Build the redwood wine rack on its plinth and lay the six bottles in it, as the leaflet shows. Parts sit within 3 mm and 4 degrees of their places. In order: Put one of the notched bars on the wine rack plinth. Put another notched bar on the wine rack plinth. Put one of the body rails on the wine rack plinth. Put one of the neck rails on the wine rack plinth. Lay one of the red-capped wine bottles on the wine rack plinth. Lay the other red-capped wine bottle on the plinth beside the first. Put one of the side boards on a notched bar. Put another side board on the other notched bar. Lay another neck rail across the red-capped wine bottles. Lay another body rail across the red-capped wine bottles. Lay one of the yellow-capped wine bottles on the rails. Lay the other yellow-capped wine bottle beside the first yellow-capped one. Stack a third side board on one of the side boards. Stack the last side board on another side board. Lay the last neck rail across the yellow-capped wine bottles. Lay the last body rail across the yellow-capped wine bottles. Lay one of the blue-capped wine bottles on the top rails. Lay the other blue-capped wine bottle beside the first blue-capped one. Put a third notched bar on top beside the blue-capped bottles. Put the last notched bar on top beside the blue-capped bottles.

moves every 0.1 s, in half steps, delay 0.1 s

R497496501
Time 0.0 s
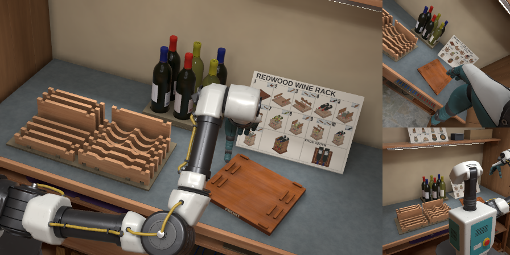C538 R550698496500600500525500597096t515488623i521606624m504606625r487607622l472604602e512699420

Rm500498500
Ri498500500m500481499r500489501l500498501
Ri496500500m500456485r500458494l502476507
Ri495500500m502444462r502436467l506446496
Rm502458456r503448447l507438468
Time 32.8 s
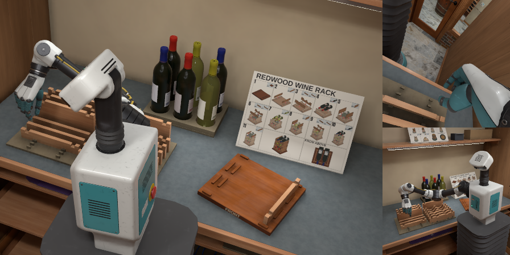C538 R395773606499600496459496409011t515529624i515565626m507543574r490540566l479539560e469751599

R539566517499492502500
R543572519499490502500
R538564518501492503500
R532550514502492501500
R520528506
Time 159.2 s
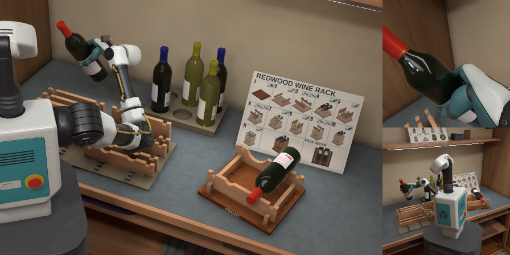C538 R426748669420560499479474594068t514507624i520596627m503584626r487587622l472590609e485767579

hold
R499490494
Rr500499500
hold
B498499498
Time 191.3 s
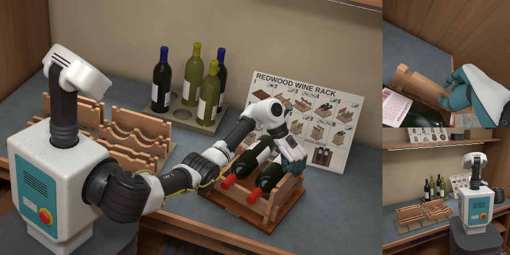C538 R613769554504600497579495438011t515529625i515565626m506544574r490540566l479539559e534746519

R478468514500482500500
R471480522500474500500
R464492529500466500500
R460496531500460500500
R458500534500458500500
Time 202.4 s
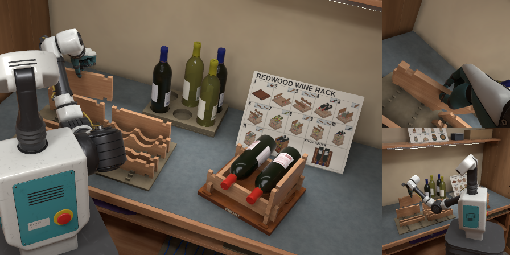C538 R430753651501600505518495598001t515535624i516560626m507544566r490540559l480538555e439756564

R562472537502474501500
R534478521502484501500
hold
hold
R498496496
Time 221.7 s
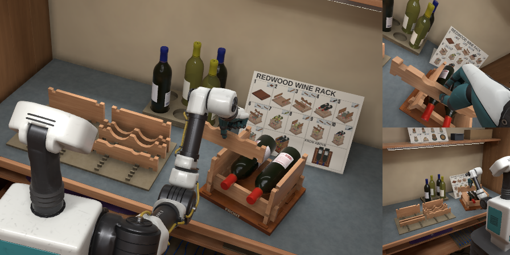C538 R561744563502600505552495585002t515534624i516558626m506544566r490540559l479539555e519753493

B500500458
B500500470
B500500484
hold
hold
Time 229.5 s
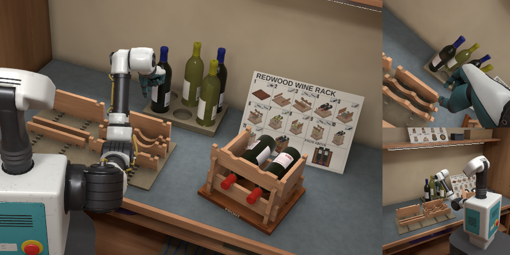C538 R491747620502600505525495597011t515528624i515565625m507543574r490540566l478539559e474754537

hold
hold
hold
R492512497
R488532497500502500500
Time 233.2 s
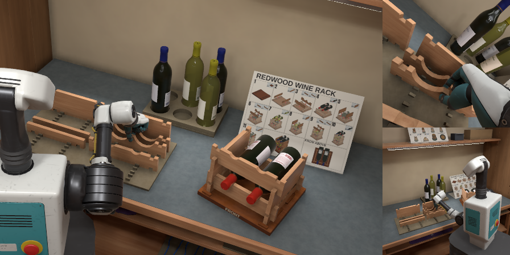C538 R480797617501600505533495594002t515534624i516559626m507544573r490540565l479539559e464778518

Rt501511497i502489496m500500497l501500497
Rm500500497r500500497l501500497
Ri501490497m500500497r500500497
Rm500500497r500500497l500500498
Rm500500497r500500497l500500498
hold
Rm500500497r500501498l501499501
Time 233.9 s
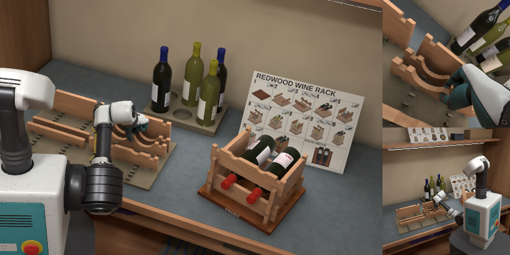C538 R480797617501600505533495594002t515534624i516559625m507544567r490540559l479540554e464778518

hold
hold
Rr500500499
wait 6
R498478499
R501456498
R513428495
R530414491
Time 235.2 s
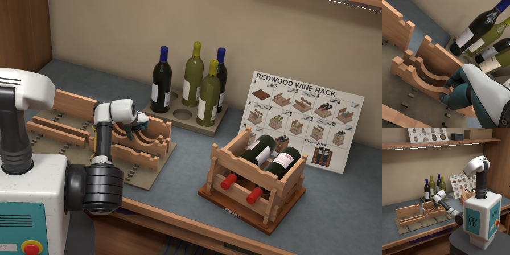C538 R480794618501600505533495594002t515534624i516559625m507544565r490540558l479539555e464777519

R553406485
R573406481500502500500
R587412479
R592416478
R596422475
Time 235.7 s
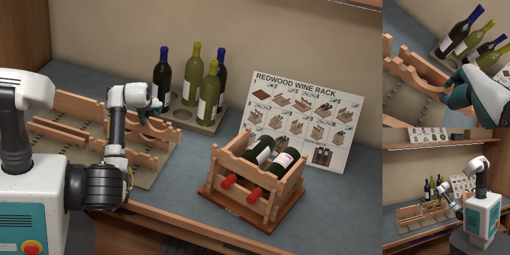C538 R493774615501600505534495594002t515534624i516559625m507544565r490540558l479539555e475772524

R599426475500502500500
R603432475500504500500
R605436477500504500500
R608442476500506500500
R609448477501506498500
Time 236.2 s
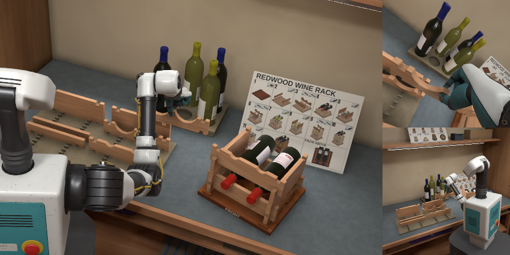C538 R517758610501600505536495593002t515534624i516558625m507544565r490540558l479539555e497764526

R611454478501506498500
R614460478501506498500
R615466479500508500500
R618472478500510500500
R617480477500510500500
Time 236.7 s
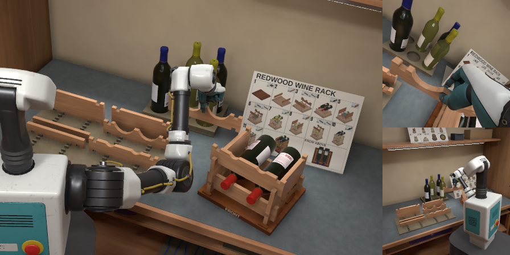C538 R545748605502600505540495591002t515534624i516558625m507544565r490540558l479539555e518753522

R619484474501512498500
R618490471501512498500
R618494468501512498500
R614502466501512498500
R614508463501512498500
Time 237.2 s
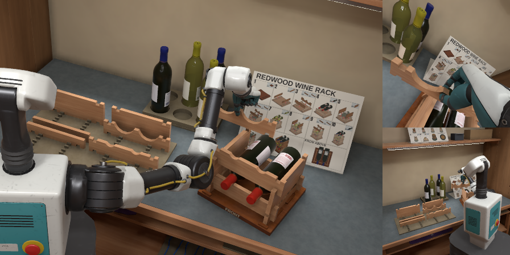C538 R574746600502600504549495587002t515534624i516558625m507544565r490540558l479539555e530743517

R611510461501512498500
R603512461501512498500
R586512466501512498500
R564512473500510500500
R534504482
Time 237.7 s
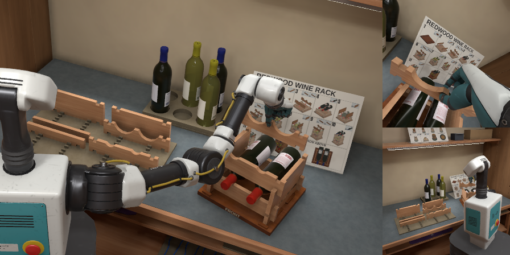C538 R599750592503600505557495582002t515534624i516558625m507544565r490540558l479539555e535734515

R511500491
hold
hold
hold
hold
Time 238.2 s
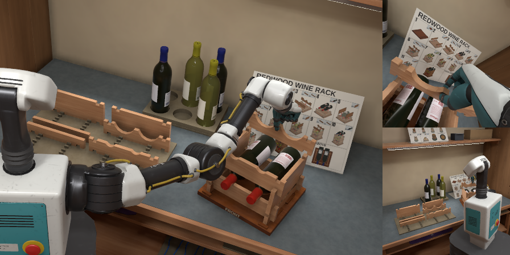C538 R604751590503600504559495581002t515534624i516558625m507544565r490540558l479539555e536732516

hold
R493494496
hold
R494494494
hold
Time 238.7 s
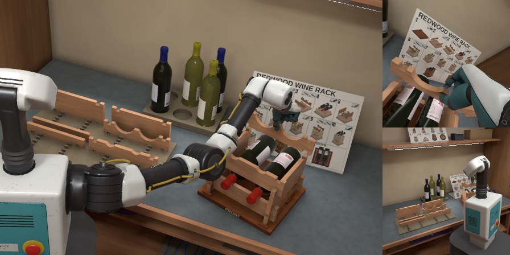C538 R604751590503600504559495581002t515534624i516558625m507544565r490540558l479539555e536732515

R496496495
hold
R496502495
R496514495500502500500
R496524495
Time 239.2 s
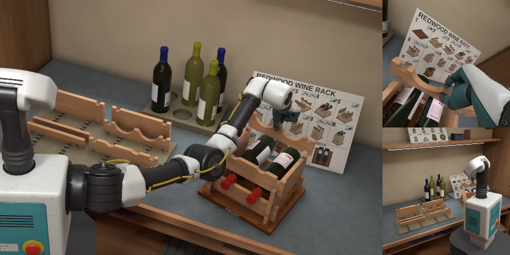C538 R604751590503600504559495581002t515534624i516558625m507544565r490540558l479539555e536732515

R495526497499502502500
R495522497
R495516497
R496516495
R496514495
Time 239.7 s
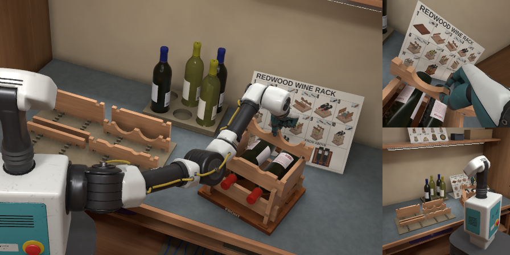C538 R604757590502600503560496580002t515534624i516558625m507544565r490540558l479539555e536736513

R496516495
R495518497
R498514496
R498506496
hold
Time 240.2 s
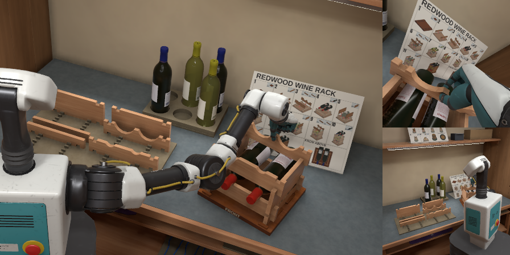C538 R604762590502600504560496580002t515534624i516558625m507544565r490540558l479539555e537738512

hold
Rt501505499i501495499
Rt500499500i500499500
R495498497t500498500i500502500
Rt500496500i499504500
Rt500495500i499506500m500500502r500500502l500500501
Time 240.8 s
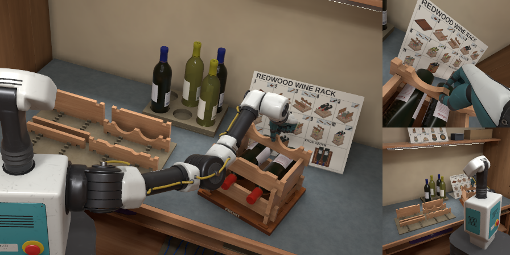C538 R604763590502600504560496580005t515532624i516560626m507544565r490540558l479538555e537738512

Rt500496500i499506500m500498504r500499503l500500502
Rt500498500i500503500m499500507r500500505
Rl500500502
Rr500501503
R498496496m500500502r500500502l500500502
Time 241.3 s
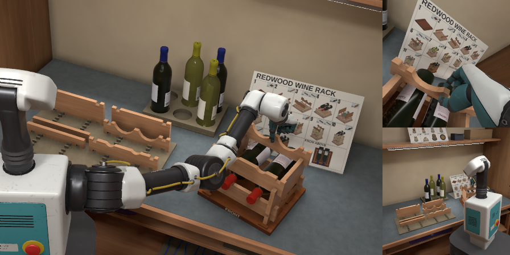C538 R604763590502600504560496580011t515528624i515566626m506543572r491540563l479538557e537738512

Rm500500502r500500502
Rm500500502r499500502
Rl500501501
R495490497
R495470497
R496444495
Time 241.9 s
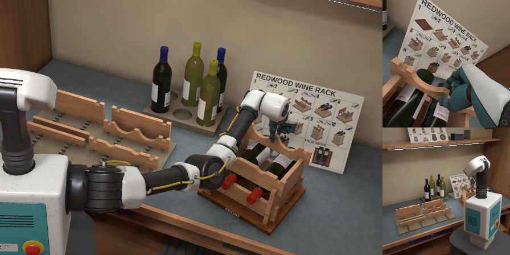C538 R604762590502600504560496580011t515528624i515566626m506543574r490540566l478539560e536738512

R498428496
R496428495
R495452497
hold
R496494495
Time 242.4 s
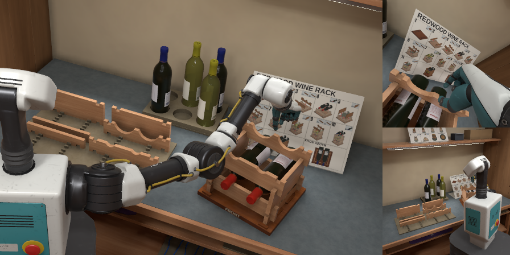C538 R604749590502600504560496580011t515528624i515566626m506543574r490540566l478539560e535731516

hold
hold
Rt500499500i500502500m500500501
Rt500491502i500512502m500501512r500500503l501499501
Rt500476502i500524502m499510532r500501525l502497513
Rt500467500i503533499m497538547r498526551l499509538
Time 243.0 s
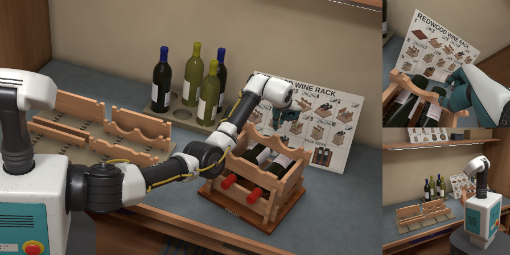C538 R604749590502600504560496580015t515526625i515569626m506543577r490540566l479539560e535731516

R498496496t500469497i503525497m497559538r495552552l494540547
Ri502516496m499552518r497563529l491566528
Ri504507498m500526502r500544506
Ri503504499m501511499l498529493
Rr501507499l500509495
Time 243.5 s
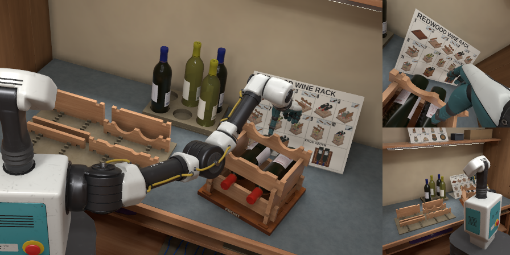C538 R604749590502600504560496580096t515489623i519603625m504602625r486600623l472595607e535731516

hold
Rt500502500i500499500m500499500r500500499l501500500
R490490501502502501500t500516501i500488501m500488500r500489500l500490505
R483482508503508502500i500487501r500489500l500489505
R472470517508514503500t500514500i500487500m500488500r500488500
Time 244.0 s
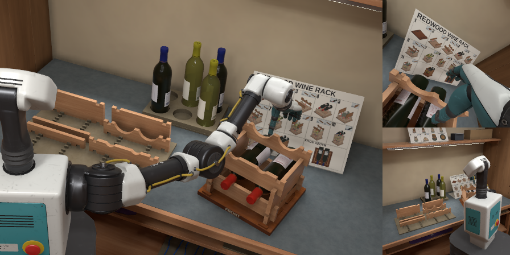C538 R604749590502600504560496580095t515493624i521602625m504603625r487603622l472600605e535731516

R462458528511520505500t500511500i500488500m500488500r500489500l501491502
R451448537512524508500i500495500m500488500r500489500l500495501
R444438544515530510500i500495500m500495500r500495500l500496500
R439436548517532511500t500501500i501500500r500495500
R439434548517532511500t500505500i500497500m500501500
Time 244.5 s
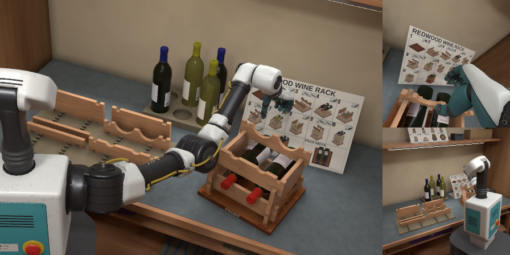C538 R595740598498599512573493568059t515511624i521586625m504584625r487585622l472586610e530730522

R440434546517532511500t501500500i500499500
R444434544517532511500t500504500i500497500m500498500
R450442539514528507500t500498500m500497500
R457448531513522506500i500499500
R469466520507514504500
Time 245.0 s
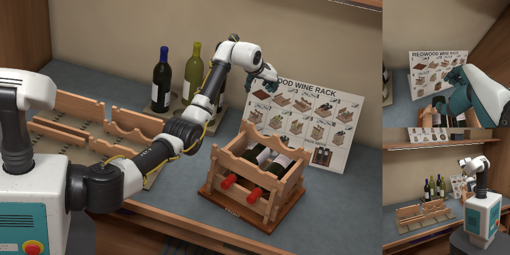C538 R582725610494596526589493546055t515514624i521582625m504584625r487583622l472585609e519723533

R486482507505508503500
R496494499
hold
hold
hold
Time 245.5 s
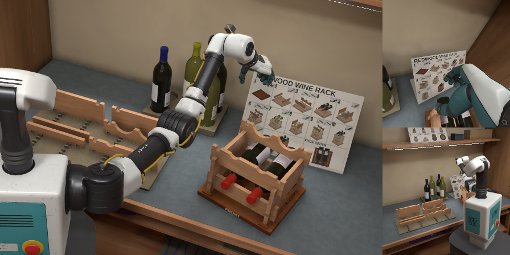C538 R578721613494595530592493539056t515512624i521582625m504583625r487583622l472585609e516720535

hold
B503498503
B510494511
B520489522
B529484533
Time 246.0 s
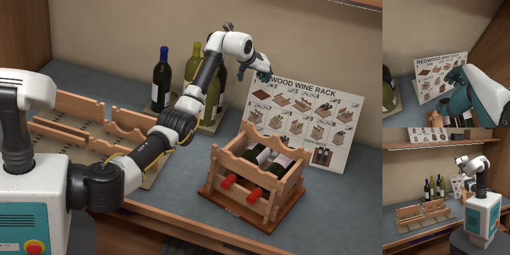C538 R576720617493595531591493541056t515512624i521582625m504583625r487583622l472585609e516720538

B537480541
B542478546
B544477549
B542478547
B539480544
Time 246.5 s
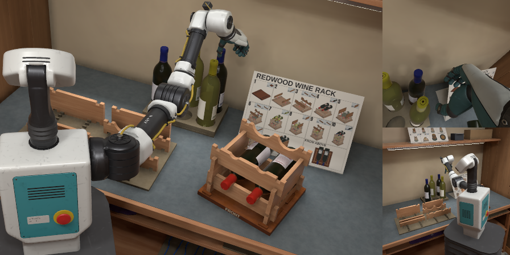C538 R558722662488595529583494555056t515512624i521582625m504583625r487583622l472585609e511720569

B532484536
B524487528
B514492517
hold
R501494488500500500500
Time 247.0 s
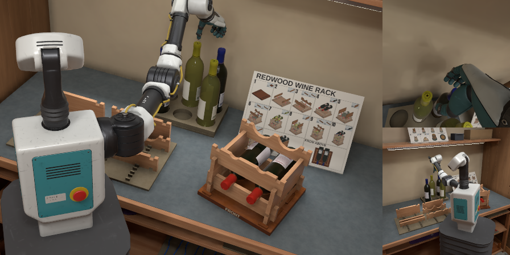C538 R542721688486595527577493563056t515512624i521582625m504583625r487583622l472585609e504720594

R497494491
hold
hold
hold
hold
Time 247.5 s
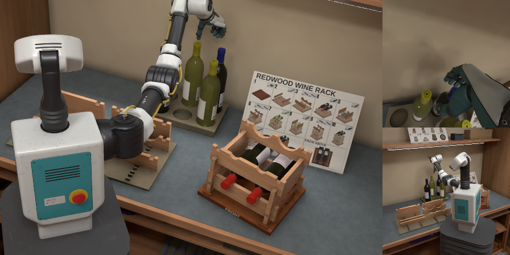C538 R542721687486595527577494563056t515512624i521582625m504583625r487583622l472585609e503720594

hold
hold
hold
hold
R493500500502504501500
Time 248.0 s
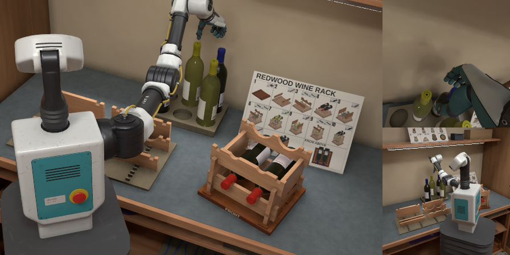C538 R542721687486595527577493563056t515512624i521582625m504583625r487583622l472585609e503720595

R489502502504510505500
R483508508506518509500
R478510512509524511500
R472516517511528512500
R471516519513530513500
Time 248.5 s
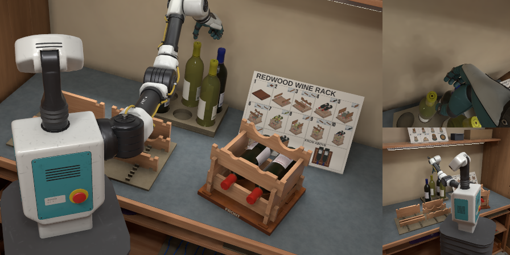C538 R539723689484593533585496553056t515512624i521582625m504583625r487583622l472585609e501721595

R474516517511528512500
R477512513509522511500
R486506507
R493500500
R498496496500502500500
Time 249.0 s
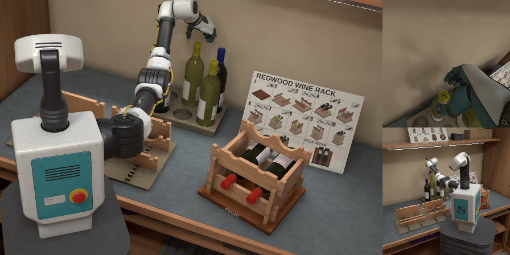C538 R534727694483589542593500537056t515512624i521582625m504583625r487583622l472585609e496723596

hold
hold
hold
R501516496t500505500i500495500m500495500r500495500l500495500
R505540496
R508562496i500495500m500495500r500495500l500495500
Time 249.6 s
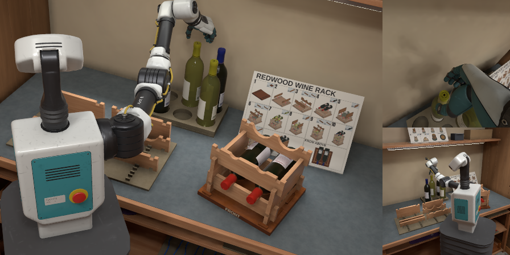C538 R534727694483589542593500537054t515512624i521581625m504582625r487582622l472584609e496723596

R505566496t500504500m500499500
R501564496t501515498i500493499m500496499
R498558496t500505500i500497500m500498500
R498534496t500497500i500501500m500499500
R498514496
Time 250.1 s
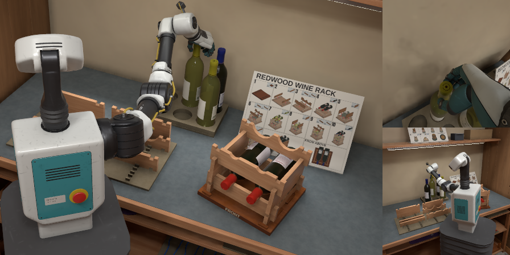C538 R535743694483589542593500537034t516525623i521573625m504575625r487577622l472579609e499735593

hold
hold
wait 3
R499496497
hold
hold
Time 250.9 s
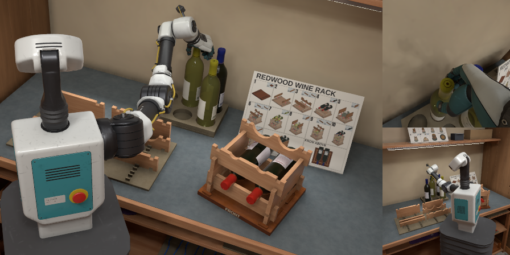C538 R535746694483589542593500537044t515517624i521576625m504576625r487577622l472579609e499736593

hold
Rt502514500i501493501m499493501
Rt502520499i501486497m500486495
Rt504528493i501486497m500486495
Rt504531489i500486496m501487494
Rt503531487i500486495m501487494
Rt502531486i500486495m501487494
